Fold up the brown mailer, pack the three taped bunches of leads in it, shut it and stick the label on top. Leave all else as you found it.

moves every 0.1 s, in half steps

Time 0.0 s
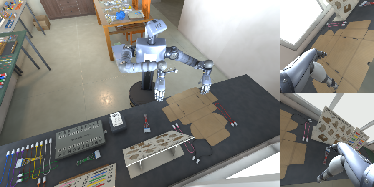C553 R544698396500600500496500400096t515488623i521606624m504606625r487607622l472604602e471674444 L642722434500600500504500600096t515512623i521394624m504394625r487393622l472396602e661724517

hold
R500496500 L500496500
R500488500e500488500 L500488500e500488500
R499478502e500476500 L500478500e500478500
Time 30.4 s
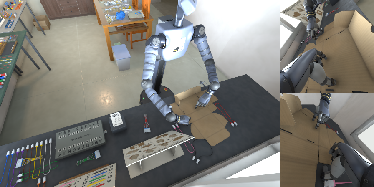C553 R597753363524597504596475513029t517516607i516578608m506544575r490540566l478539560e517693414 L640750406500600498569501572054t515502624i515411625m506456573r490460565l478461559e676704499

Rt499500500
hold
R505514496t499499500
R514512499e501498498
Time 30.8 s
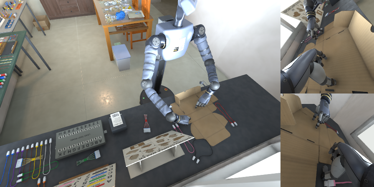C553 R597753364524597503596476513029t516517607i516578608m506544575r490540566l478539560e517693414 L640750406500600498569501572054t515502624i515411625m506456573r490460565l478461559e676704499

R523512504
R529512506
R526512506
R520514505
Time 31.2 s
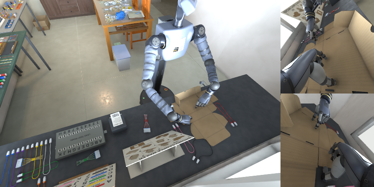C553 R600753364523597503596477513031t515515607i516578608m506544575r490540566l478539560e518692413 L640750406500600498569501572054t515503624i515411625m506456573r490460565l478461559e676704499

R519514504t501501500
hold
Rt502502500
R517510503t502503499
R517504503t502504499
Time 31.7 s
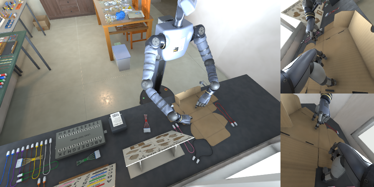C553 R600753365523597503596477513032t515514608i516578608m506544575r490540566l478539560e518692413 L640750406500600498569501572054t515503624i515411625m506456573r490460565l478461559e676704499

R517496503
R519488504
R519480504502500492500t503505498
R520474505504500486500t503506497
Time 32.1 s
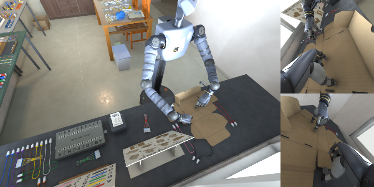C553 R601749365526596503596474513032t515513608i516578608m506544575r490540566l478539560e517692413 L640750406500600498569501572054t515503624i515412625m506456573r490460565l478461559e676704499

R524468507505500480500
R527468509505500475500t503506497
R532470512506500471500t503505498
R538476515506500471500t502504498
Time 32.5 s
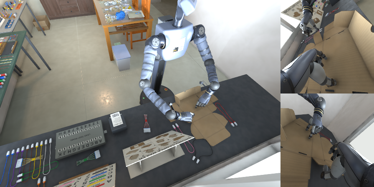C553 R604740366543590505589457512026t517519606i516578608m506544575r490540566l478539560e514694415 L640750406500600498569501572054t515503624i514411625m506456573r490460565l478461559e676704499

R542486515507500472500
R545496517505500475500t501499500
R552510519504500486500t500497501
R560522521503500499500t499495502e525512505
